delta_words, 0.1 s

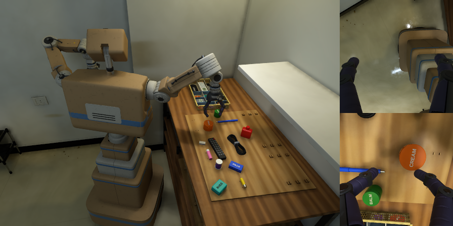R 269 785 1031, 5 98 -18, -99 3 -15, 61, tips 0 -39 146, 0 39 147. L -519 787 1357, 0 100 0, 98 0 -20, 126, tips 0 75 146, 0 -74 147. Base. Camera 882, 1 60 80, 100 -1 0

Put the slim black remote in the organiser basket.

R left 8 down 12 near 63 tipnear 5 ccw 2 open 1t500500500i500500500 L right 0 tipaway 0 B500500500
